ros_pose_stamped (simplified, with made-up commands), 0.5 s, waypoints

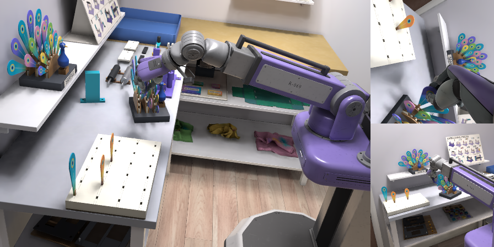R 685 75 136, 18 -51 -84, 94 35 -2, 0, tips 15 41 122, 24 54 121, 6 53 123, -8 29 65, -17 30 57. Base. Camera 535 1206 698, 1 -86 -51, -99 -7 11
pose: {position: {x: 0.6845, y: 0.0753, z: 0.1357}, orientation: {x: 0.544, y: 0.792, z: -0.166, w: 0.225}}
gripper: {position: 0.0000}
thumb: {thumb_x: 0.0150, thumb_y: 0.0410, thumb_z: 0.1216}
index: {index_x: 0.0240, index_y: 0.0538, index_z: 0.1209}
middle: {middle_x: 0.0056, middle_y: 0.0527, middle_z: 0.1226}
ring: {ring_x: -0.0077, ring_y: 0.0286, ring_z: 0.0652}
little: {little_x: -0.0167, little_y: 0.0302, little_z: 0.0572}
base: {forward: 0.0000, left: 0.0000, turn_left: 0.000}

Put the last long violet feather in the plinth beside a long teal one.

pose: {position: {x: 0.6860, y: 0.0753, z: 0.1332}, orientation: {x: 0.544, y: 0.791, z: -0.166, w: 0.225}}
thumb: {thumb_x: 0.0173, thumb_y: 0.0545, thumb_z: 0.1152}
index: {index_x: 0.0225, index_y: 0.0488, index_z: 0.1192}
middle: {middle_x: 0.0052, middle_y: 0.0449, middle_z: 0.1187}
ring: {ring_x: -0.0079, ring_y: 0.0287, ring_z: 0.0638}
little: {little_x: -0.0159, little_y: 0.0303, little_z: 0.0578}
base: {forward: 0.0001, left: -0.0001, turn_left: 0.000}
